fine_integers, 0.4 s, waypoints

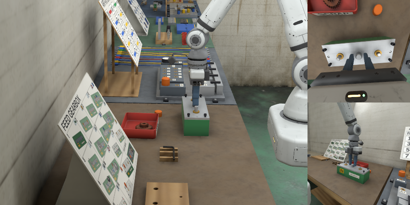R 431 -69 90, 0 0 -100, 9 -100 0, 30. Base. Camera 408 1660 672, 9 -94 -33, -99 -10 1
43064,-6876,9003,-31375,-1340,29,3037,0,0,0

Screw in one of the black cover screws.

42978,-6473,11364,-31219,-3441,26,2237,-15,0,0
